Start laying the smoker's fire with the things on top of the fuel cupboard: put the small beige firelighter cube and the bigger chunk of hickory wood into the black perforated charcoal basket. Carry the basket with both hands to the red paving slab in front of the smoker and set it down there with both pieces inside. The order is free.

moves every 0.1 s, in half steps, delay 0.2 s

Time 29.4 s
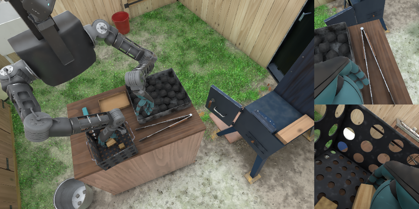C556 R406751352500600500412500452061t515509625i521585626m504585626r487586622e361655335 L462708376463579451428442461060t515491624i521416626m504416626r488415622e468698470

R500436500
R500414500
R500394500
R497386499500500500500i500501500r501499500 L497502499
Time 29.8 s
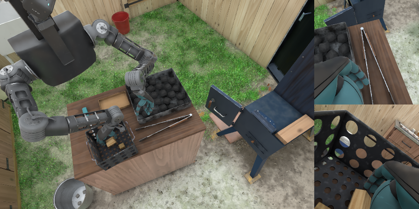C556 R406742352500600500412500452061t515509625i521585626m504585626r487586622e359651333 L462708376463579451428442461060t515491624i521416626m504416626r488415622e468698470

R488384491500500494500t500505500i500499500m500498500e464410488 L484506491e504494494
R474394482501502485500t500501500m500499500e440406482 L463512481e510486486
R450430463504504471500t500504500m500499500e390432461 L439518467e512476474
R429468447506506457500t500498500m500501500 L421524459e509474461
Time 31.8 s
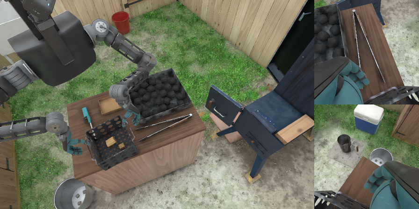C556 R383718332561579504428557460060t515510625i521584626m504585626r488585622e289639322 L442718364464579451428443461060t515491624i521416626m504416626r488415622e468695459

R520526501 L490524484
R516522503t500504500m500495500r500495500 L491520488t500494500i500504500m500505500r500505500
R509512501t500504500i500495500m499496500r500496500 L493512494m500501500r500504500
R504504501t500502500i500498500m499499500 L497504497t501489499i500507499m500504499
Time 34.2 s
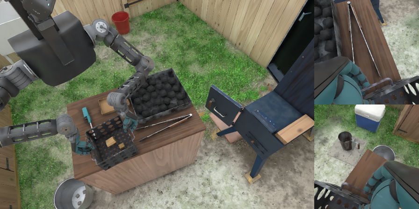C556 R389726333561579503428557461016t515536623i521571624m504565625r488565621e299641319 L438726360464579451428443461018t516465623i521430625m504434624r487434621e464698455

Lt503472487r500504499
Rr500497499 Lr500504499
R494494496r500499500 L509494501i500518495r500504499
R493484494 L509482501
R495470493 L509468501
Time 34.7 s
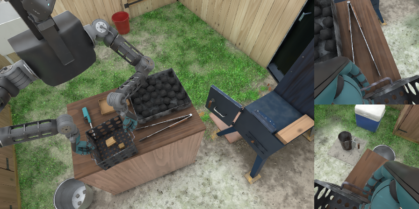C556 R389726334561579503428557461015t515537622i521570625m503564624r487563621e300641319 L438726360463579452428443461015t515463622i520431625m504435624r488436621e464698455

R495456493e485478506 L509456501
R496448495 L511448500
R492444496500502500500 L510442498500502500500e512476487
R489440498500506500500 L508438497500504500500e515470484
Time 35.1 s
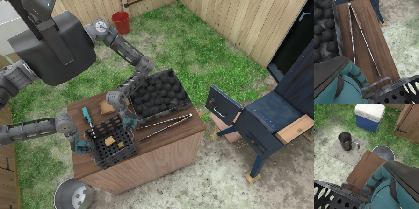C556 R389722334561579503428557461014t515537622i521570625m503564624r487564622e299639320 L437722360463580452428443461015t515463622i520431625m504436624r488436621e464697454

R485438501500510500500 L507434491499508498500e521460482
R482438504500512500500 L507436489500512500500e525452480
R482450504500510500500 L507448489500510500500e522454485
R486466503500508500500 L507464491500508500500t503474488r500503499e519464493
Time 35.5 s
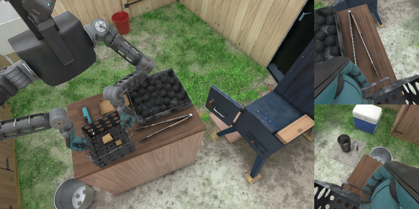C556 R388711334561579501426557464014t515537622i521570625m503564624r487564622e296635321 L437711359462580453427443463015t515463622i520431625m504436624r488436621e466692450

R489482500 L509480497e513478500
Rt503524489m501494498r501498499 L510488498
hold
hold
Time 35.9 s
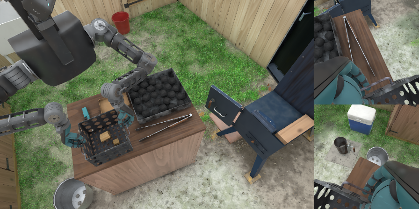C556 R386704335561579498425557468014t515538622i521570625m503564624r487564622e294633322 L437704357459579455424443468015t515463622i520431625m504436624r487436621e469685447

Rr500496499
B500502500
B501505499
Rm500495498r500499499 B502509498
Lt503475489i500518494 B503513497
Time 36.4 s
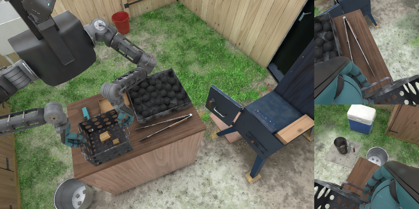C556 R386704336561579498425557468014t515537622i521569625m504563624r487563621e294633322 L437704357459579455424443468014t515463622i520431625m504436624r487436621e469685447

B504517497
Rt503524490r501495498 B505521496
B505525496
B506529495
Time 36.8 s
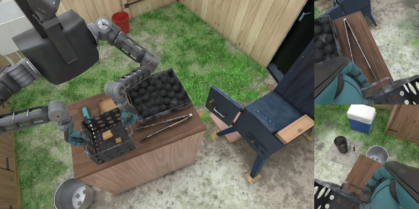C556 R390704338561579497424557468014t515538622i521569625m504563624r487564621e297633324 L441704359458579456424443469014t515463622i520431625m504436624r487436621e474685449

B507532494
B508535493
B508539492
B508543492
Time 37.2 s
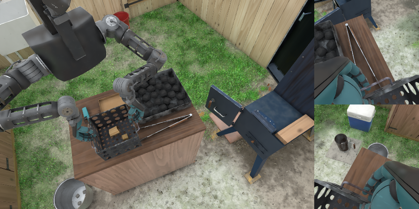C556 R399704343561579496424557470013t515537622i521569624m504563624r488562620e306633331 L451704364458580456424443470014t515463622i520431625m504436624r487437621e484685453

B509546492
B510549491
B509552490
B509555489
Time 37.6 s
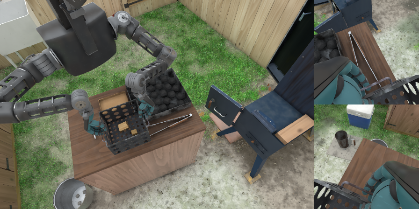C556 R413704352561579495423557471013t515538622i521569624m504562624r488562620e318633340 L464704370457580458423443471014t515463622i520431625m504436624r487437621e499685458

B510558489
B510561489
L513492500 B510564489
B510567488
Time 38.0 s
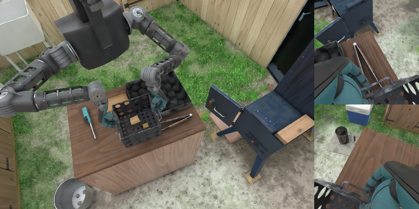C556 R429704362561579493422557474013t515538622i521568624m504562624r488562620e334633353 L481704379455579459422443474014t515463622i520432624m504436624r487437621e518685466

B509569487
B508571487
Ri499483495m500497500r500497499 Lt503476490r500503499 B509573487
B509574486
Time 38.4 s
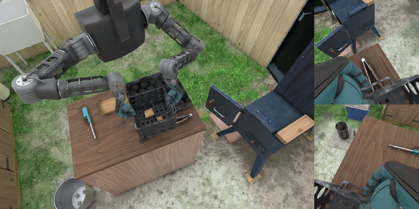C556 R450704374560579491422557476013t515538622i521568624m504562624r488562620e354633369 L503704390454580460421443476014t515463622i520432624m504436624r487437621e542685475

B507576486
B506578486
B506579486
B506580485
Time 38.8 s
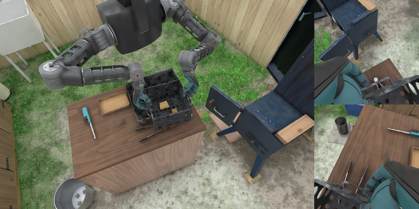C556 R472704388560579489421557479012t515538622i520568624m504562624r488562620e376633386 L526704401453579462421443480014t515463622i520432624m504436624r487437621e568685485

B505580485
B504581485
B503581486
B502582486
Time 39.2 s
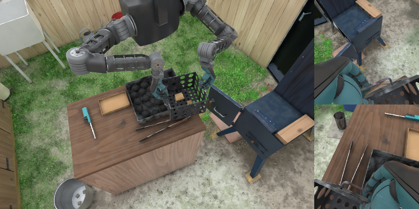C556 R496704403560579486420557483012t515538622i520568624m504562624r488562620e400633405 L550704414451580464420443483014t515463623i520432624m504437624r487437621e596685495

B501581485
B500581485
B500580485
B499580486
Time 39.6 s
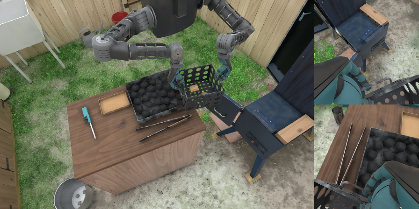C556 R524704420559579483419557487012t515538622i520568624m504562624r488562620e430633429 L578704429449580467419443487014t515463623i520432624m504437624r487437621e631685509

B498579486
Lt504476490m501503499 B497578486
Rt503523490i500483494m501497498r500498500 B496576486
B496574486
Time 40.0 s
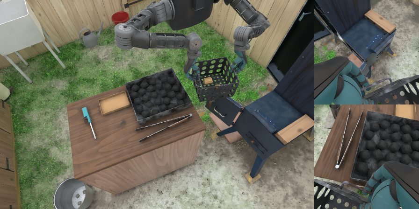C556 R544704434558579481419557489012t515538622i520568624m504562624r488562620e449633443 L599704441448580468419443490014t515463623i520432624m504437624r487437621e652685517

B496572487
B495571487
Rm500498499r500500499 B493568488
B493566488
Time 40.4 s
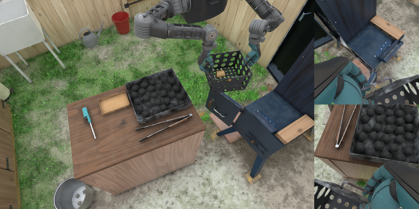C556 R566704448557579479418557493012t515538622i521568624m504561624r488562621e471633461 L621704453447580470418443493014t515463623i520432624m505436624r487437621e677685528

B494563488
Rt504524490i500482494m500496499r501497499 B494561488
B493558489
B493555490
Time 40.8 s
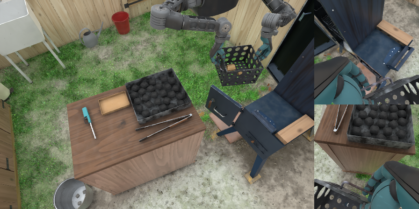C556 R586704461557579477418557496012t515538622i521568624m504561624r487562620e492633478 L641704464446580472418443496014t515463623i521432624m505436624r487437621e700685537

B493552491
B493548491
B493545492
B493542492
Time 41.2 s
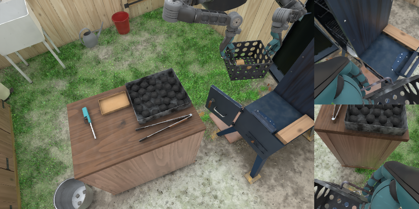C556 R602704472556579476418557498011t515538622i521567624m504561624r488561620e509633492 L657704473445579474418443498014t515463623i521432624m505436624r487437621e719685545

B494538493
B494535494
R492494496 B494531494
B495527495
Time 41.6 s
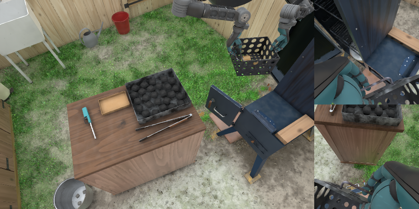C556 R615704481555579474418557500011t515538622i521567624m504561624r488561620e523633502 L669704481445580475418443500014t515463623i521432624m505436624r487437621e733685551

B496523495
B497519497
B497516497
B498512498
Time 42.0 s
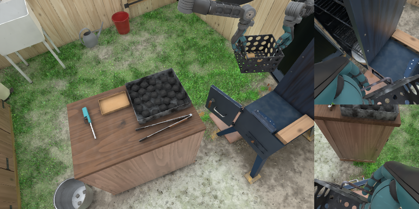C556 R622704486555579474418557501011t515538622i521567624m504561624r488561620e531633509 L677704485444579476418443501014t515463623i521432624m505436624r487437621e743685555

B498508498
hold
hold
Lt503477491i500518494r501503498
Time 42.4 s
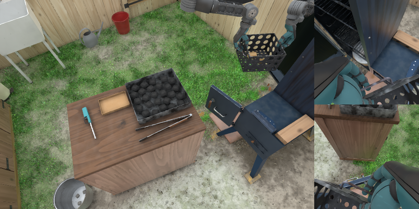C556 R626704488555579473418557501011t515538622i521567624m504561624r488561620e535633513 L681704487444579476418443501014t515463623i521432624m505436624r487437621e747685556

hold
hold
Lt503475490i499519494m500504499r500504499
hold
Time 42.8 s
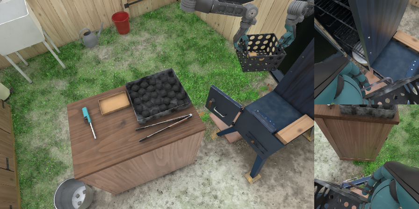C556 R625704488555579473418557501011t515538622i521567624m504561624r488561620e535633513 L680704487444579476418443501014t515463623i521433624m505437624r488438620e747685556

hold
R502518499 L502516499
R502538499 L503538501
R502566499500498500500i499481494r500498500 L506566504500498500500i500519493m500505498r500504499
R501584497 L510584505
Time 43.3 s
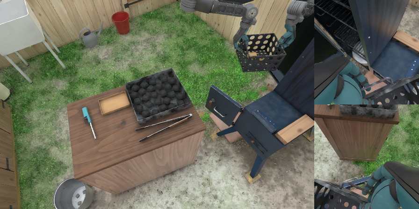C556 R626705488555579473418557501011t515538622i521567624m504561624r488561620e536633512 L680705487444579476418443501010t515461622i520434624m505439624r488439620e747685557

R504600499500496500500e518532480 L512598509500496500500
R508602499500494500500e526534478 L515600512500494500500e514532539
R513602500500490500500t504522491i499480493m500495499r500496499e532538478 L521600518498490501500e517530545
R519600499499488498500e538542475 L526600525498486501500e519532551
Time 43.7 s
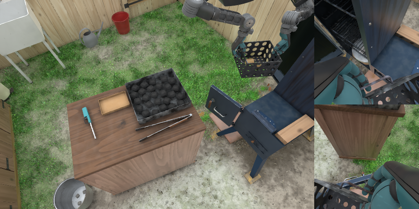C556 R627722488555579474418557500010t515539622i521567624m504561624r488562621e540639509 L681722489445580476418443500009t515461622i521434624m505439623r487439620e748692562

R526598501499486498500 L532598535498484501500e518532555
R530598502500484500500 L536596540500482500500e519530557
R535596502500482500500 L537594542500480500500e518526560
R537594501500480500500 L539592543500480500500t504478491m500506497e515522558
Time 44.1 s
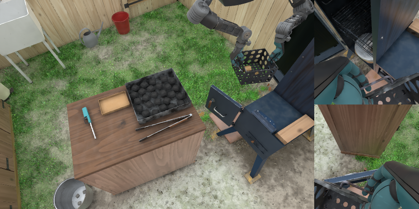C556 R631743489557579479418557493010t515538623i521566624m504561624r488561620e548647503 L685744494447580471418443493009t515461622i521434624m505439623r487439620e750698572

R537594501499480498500 L537594544498480501500e514522557
R537596501499482498500 L535594543498480501500e508522552
R530598500500486500500e543572501 L530598536498484501500
R523598498500488500500t505524490e532580512 L523598528500486500500e481534547
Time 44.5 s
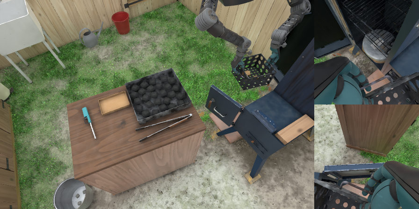C556 R639763490559579487420557482010t515538623i521566624m504561624r488561620e560658499 L692763502452580464419443483009t515461623i521434624m505439623r487439620e753704583

R515602499500492500500 L517602517500490500500e468540541
R506602498499496498500 L511602513e458544537
R503602497499498498500 L508602505498496501500e457536522
R500596494 L507596502
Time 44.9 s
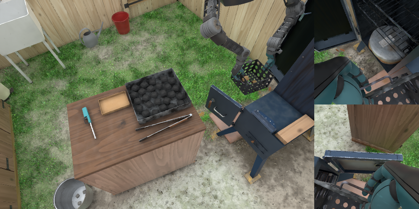C556 R644787491560580493422557475010t515538623i521566624m504561624r488561620e572676501 L696787509455580460422443475009t515461623i521435624m505439623r487440620e747713593

R498576494 L506574500
R496552495 L504552499
R496524495 L504524499500500500500
hold
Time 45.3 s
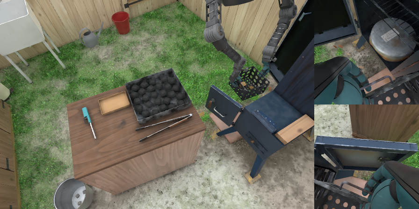C556 R645804491561579494422557474010t515538623i521566624m504561624r488561620e577685505 L697804509456580459422443474009t515461623i521435624m505439623r487440620e741717594

hold
hold
L506496498
Re480512509
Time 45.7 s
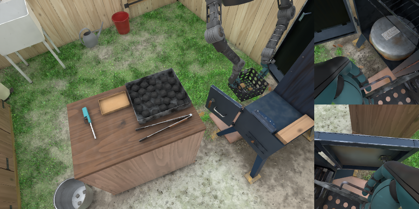C556 R645808491561579493422557474010t515538623i521566624m504561624r488561620e578688506 L696807509456580459422443474009t515461623i521435624m505440623r487440620e739717593

Re463528522
Re455538529
Re459540532
Re460540536
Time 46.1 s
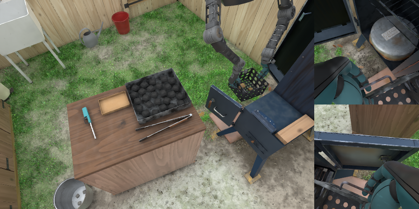C556 R645808491560579493422557474010t515538623i521566624m504561624r488561620e575691508 L697807509456580459422443474009t515461623i521435624m505440623r487440620e739717593

Re465538538
Re468538541
Re472538544
Re476538545
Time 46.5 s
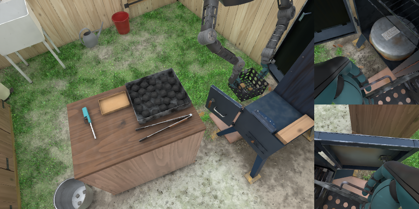C556 R645808491560580494422557474010t515538623i521566624m504561624r488561620e569699515 L697808509456580459422443474009t515461623i521435624m505440623r487440620e739718593

Re479536546
Re484536549
R496496495e486536550
Re491536550
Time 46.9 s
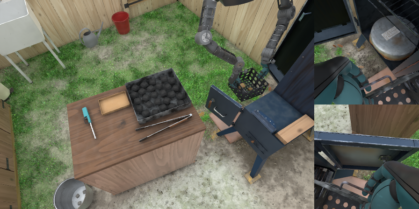C556 R645808491560579494422557474010t515538623i521566624m504561624r488561620e564708526 L696808509456580459422443474009t515461623i521435624m505440623r487440620e739717593

Re494534553
R493496494e496530548
Re498518530
hold
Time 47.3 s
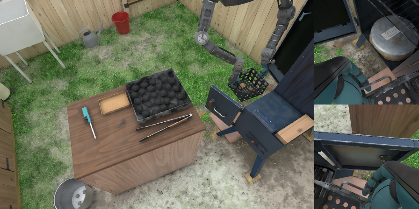C556 R645808491560579494422557474010t515538623i521566624m504561624r488561620e564714534 L696808510456580459422443474009t515461623i521435624m505440623r487440620e739717593

Lm500507497
hold
hold
hold
